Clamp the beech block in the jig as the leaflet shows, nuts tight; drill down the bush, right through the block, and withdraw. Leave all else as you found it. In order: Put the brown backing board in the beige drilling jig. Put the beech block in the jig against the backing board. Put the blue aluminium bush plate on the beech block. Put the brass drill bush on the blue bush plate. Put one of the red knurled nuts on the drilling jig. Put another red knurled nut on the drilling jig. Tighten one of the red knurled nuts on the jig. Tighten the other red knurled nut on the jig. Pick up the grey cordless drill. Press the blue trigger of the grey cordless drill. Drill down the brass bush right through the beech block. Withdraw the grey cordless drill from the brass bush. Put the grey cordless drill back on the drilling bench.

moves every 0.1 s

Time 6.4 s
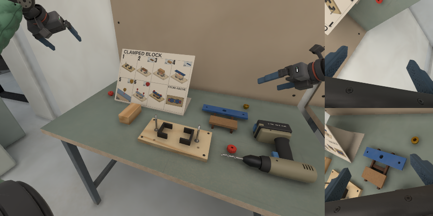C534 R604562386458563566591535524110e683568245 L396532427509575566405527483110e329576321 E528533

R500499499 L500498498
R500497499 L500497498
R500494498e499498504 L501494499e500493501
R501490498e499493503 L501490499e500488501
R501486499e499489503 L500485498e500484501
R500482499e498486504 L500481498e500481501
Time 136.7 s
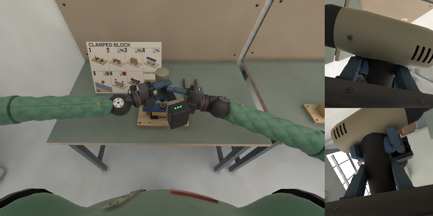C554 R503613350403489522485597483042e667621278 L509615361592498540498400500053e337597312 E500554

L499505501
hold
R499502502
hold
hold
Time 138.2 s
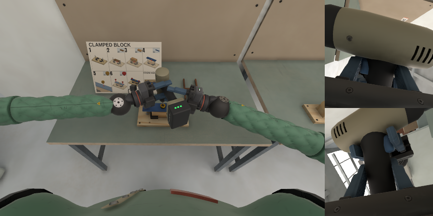C554 R503613351403487521483597483043e666622278 L509616361592498539498400500054e337597312 E500554

hold
L499506500
R498505503
L499506500
R498503504
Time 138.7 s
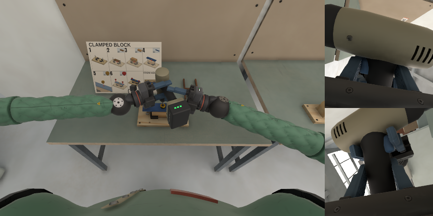C554 R503613351403488522484597483042e666623278 L509616361592498539498400500053e337598312 E500554

hold
hold
hold
R498503503
L499506500
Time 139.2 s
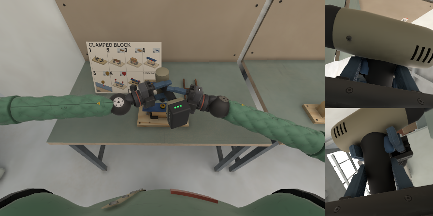C554 R503614351403488522484597482042e666621279 L509616361592499539498400500053e337597312 E500554

hold
hold
R498503502
L499506500
hold
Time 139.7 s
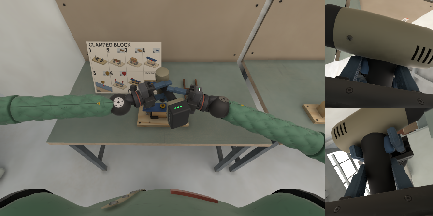C554 R503614351403488522484597483042e666622278 L509616361592499540499400500054e337597313 E500554

L499506500
hold
hold
hold
R499505503
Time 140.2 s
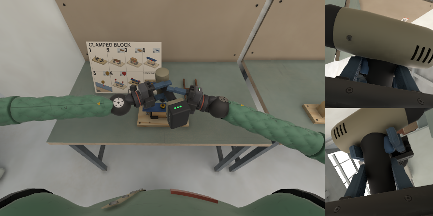C554 R503614351403487521483597483043e666623278 L509616361592498539498400500054e337597312 E500554

R499502503
R499502503
hold
hold
hold
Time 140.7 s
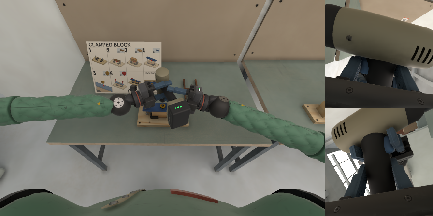C554 R503614351403488522484597482042e666622278 L509616361592498539498400500053e337598312 E500554

hold
hold
R498504503
R498502502
hold
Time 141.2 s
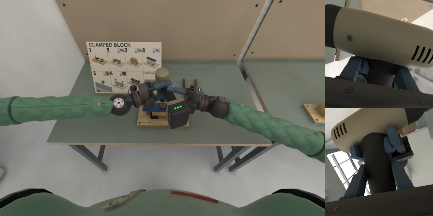C554 R503614351403487521483597483042e666622278 L509616361592498539498400499053e337598312 E500554

hold
hold
hold
hold
R499504503
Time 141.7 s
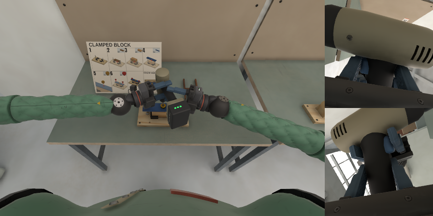C554 R503614351403488521484597483043e666621279 L509616361592499539499400500054e337596313 E500554

R499504503 L499505500
R499502503
L499506501
hold
R499502503
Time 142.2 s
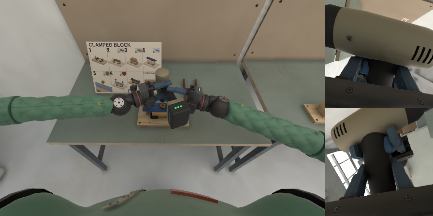C554 R503614351403488521484597482043e666622278 L509616361592498539498400500053e337598312 E500554

R499505503
R499503503 L499506500
hold
hold
R499504503
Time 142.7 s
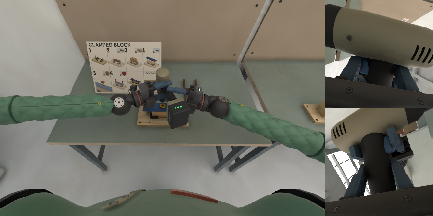C554 R503614351403487521483597483042e666622278 L509617361592498539498400500054e337597313 E500554

R499502503 L499506500
hold
hold
hold
R498503503
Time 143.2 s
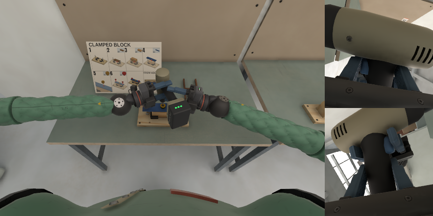C554 R503614351403488522484597482043e666621278 L509617361592498539498400500054e338598312 E500554

hold
R499504502 L499506500
R499502503
hold
hold
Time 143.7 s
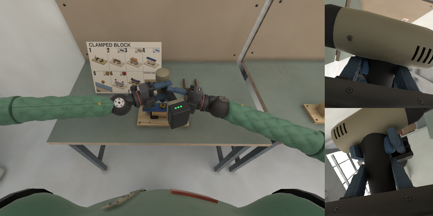C554 R504614351403488521484597482043e666622278 L509617361592499539498400500053e338598313 E500554

R498505503
R498505503
R498503503
hold
hold
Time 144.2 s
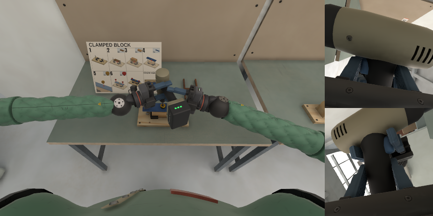C554 R503615351403488522484597483042e666622278 L509617361592498539498400500053e338598312 E500554

L499507500
hold
hold
R498505503
R498503503
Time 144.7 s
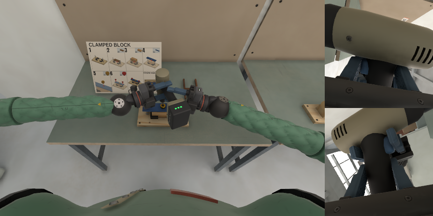C554 R503615351403487521483597483043e666622278 L509617361592498539498400500054e338599312 E500554

hold
hold
hold
hold
R498503503
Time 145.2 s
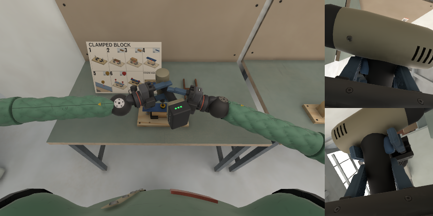C554 R504615351403487521483597483043e666623278 L509617361592499539498400500053e338598312 E500554

hold
R498505503
R498503503
L499507500
hold
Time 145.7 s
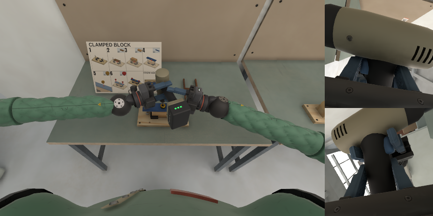C554 R503615351403488522484597482043e666622278 L509617361592498540498400500053e338599312 E500554

hold
L499506501
hold
hold
hold
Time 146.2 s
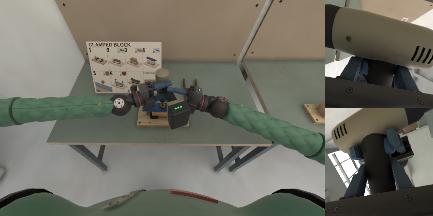C554 R503615351403487521483597482042e665623277 L509617361592498539498400500053e338599312 E500554

hold
L499507500500500502504
L499506501500500501504
hold
R499505503 L498506500501499501504
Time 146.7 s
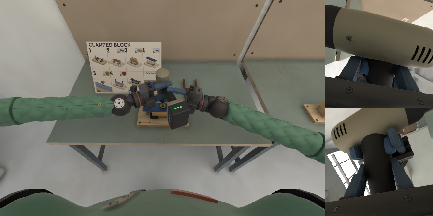C554 R503615351403487521483597483043e666623278 L509617361592499539499400500053e338598312 E500554

R499502503500502498505 L499506500500500501504
R499502503
hold
hold
hold
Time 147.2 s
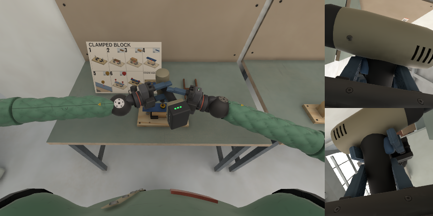C554 R503615351403489522485597483043e666621279 L509617361592498539498400500054e338599312 E500554

hold
hold
R499503502
R498502502500501499500
hold
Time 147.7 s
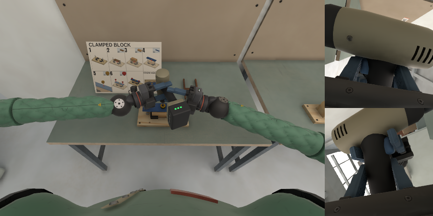C554 R503615351403488522484597483042e666622278 L509617361592498539498400500054e338599311 E500554

hold
hold
R499502502
hold
R500503502 L499506501500500502504
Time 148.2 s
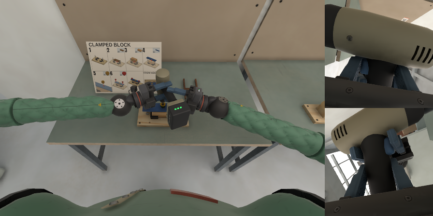C554 R503615351403488522484597484042e666623277 L509618361592498539498400499054e338599311 E500554

R499501501
L499505499499500501504
hold
hold
hold
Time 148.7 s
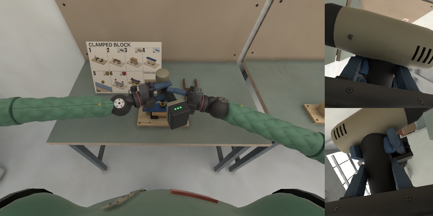C554 R503615351403488522484597483042e666623277 L509618361592499539498400500054e338598312 E500554

R499503502
R499501502 L500505499
hold
hold
hold
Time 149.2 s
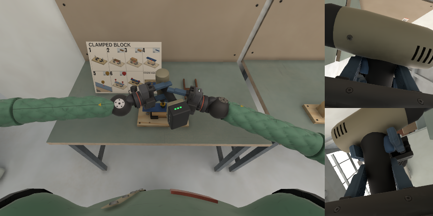C554 R504615351403488522484597483043e666623277 L509618361592498539498400500053e338599311 E500554

hold
hold
L499506499
R499502503
hold
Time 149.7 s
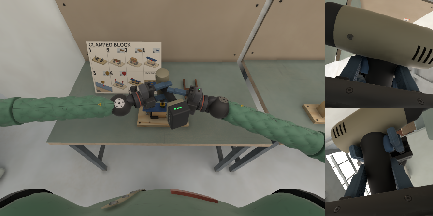C554 R504616351403489522485597483043e666622278 L509618361592499539498400501054e338599312 E500554

hold
hold
L499506499501500501500
hold
R499504503
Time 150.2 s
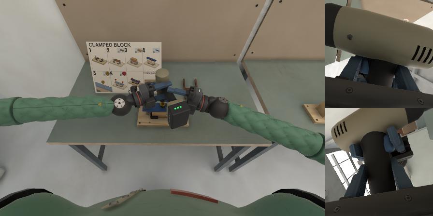C554 R504616351403487522484597483043e666623277 L509618362592499540498400500053e338598312 E500554

R498502503
hold
R498504504
R498502503
hold
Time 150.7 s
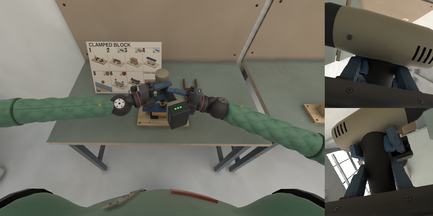C554 R504616351403488522484597483042e666623277 L509618361592499539498400501054e338599311 E500554

R498502504
L500506499
hold
R498502503
hold
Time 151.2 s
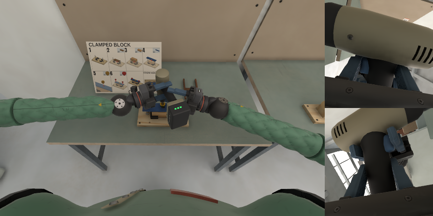C554 R504616351403488522484597483043e666624276 L509618362592498540498400501054e338599312 E500554

hold
hold
hold
R498502503
hold
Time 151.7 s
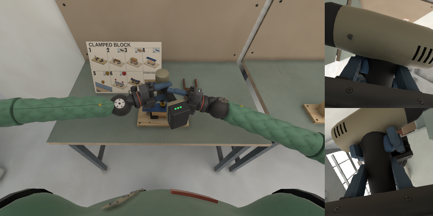C554 R504616351403489522485597483043e666623277 L509618362592499540498400501054e338599312 E500554

hold
hold
hold
hold
L499505498
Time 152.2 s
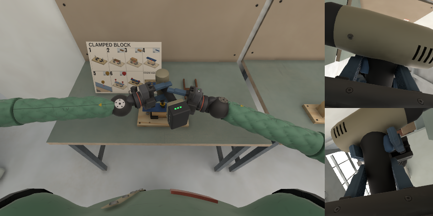C554 R504616351403488522484597482043e666622278 L509618362592499540498400501053e338599312 E500554

hold
hold
hold
R498504504
hold
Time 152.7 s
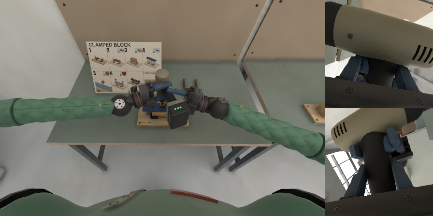C554 R504616351403488522484597483043e666623277 L509619361592499540498400501054e338599311 E500554

R498501503
R498503504
R498500504
R499503503
R498501503
